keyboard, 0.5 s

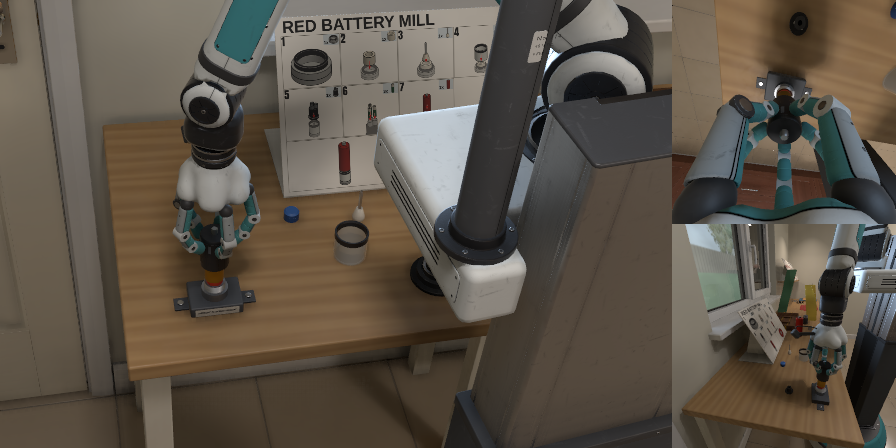R -93 1012 1054, 0 100 0, 88 0 -48, 36, tips 0 -24 147, 24 -8 146, 15 22 147, -16 22 146, -25 -8 146. Base. Camera 1149, 6 68 73, 100 -8 0

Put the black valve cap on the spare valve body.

> f11 x15 index 0 1 0
